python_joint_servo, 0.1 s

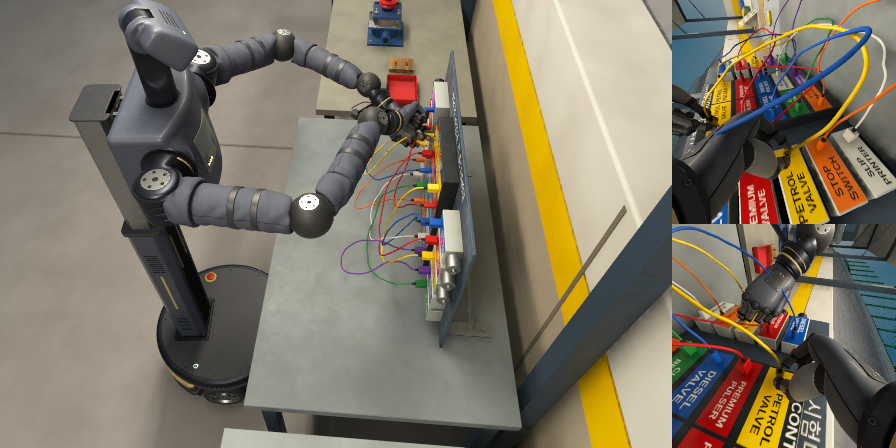R joints 92 16 -88 82 52 -40 -21, 688 78 341, 82 -5 -57, 6 100 0, 0, tips 16 37 124, 16 59 126, 7 45 63, -10 43 56, -21 42 51. L joints 71 50 -80 86 -76 25 83, 686 192 210, 82 -6 -57, 8 100 1, 0, tips 7 -35 124, 18 -55 125, 6 -45 63, -10 -43 56, -21 -42 51. Torso joints 737. Base. Camera 434 -961 1260, 0 62 -78, 100 -1 0
right.servo_j([1.602, 0.272, -1.540, 1.428, 0.905, -0.694, -0.373])
right.gripper.move(0.000)
right.move_thumb(0.016, 0.037, 0.124)
right.move_index(0.016, 0.059, 0.126)
right.move_middle(0.007, 0.045, 0.063)
right.move_ring(-0.010, 0.043, 0.056)
right.move_little(-0.021, 0.042, 0.051)
left.servo_j([1.233, 0.878, -1.391, 1.499, -1.329, 0.430, 1.452])
left.gripper.move(0.000)
left.move_thumb(0.007, -0.035, 0.124)
left.move_index(0.018, -0.055, 0.125)
left.move_middle(0.006, -0.045, 0.063)
left.move_ring(-0.010, -0.043, 0.056)
left.move_little(-0.021, -0.042, 0.051)
torso.move(0.737)
base.move(0.000, 0.000, 0.000)

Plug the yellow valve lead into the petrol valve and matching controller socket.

right.servo_j([1.603, 0.275, -1.539, 1.424, 0.902, -0.696, -0.375])
right.move_thumb(0.020, 0.068, 0.108)
right.move_index(0.023, 0.024, 0.108)
left.servo_j([1.232, 0.849, -1.380, 1.448, -1.308, 0.445, 1.428])
left.move_thumb(0.019, -0.069, 0.108)
left.move_index(0.023, -0.024, 0.108)
left.move_little(-0.022, -0.042, 0.052)
base.move(0.000, 0.000, -0.001)
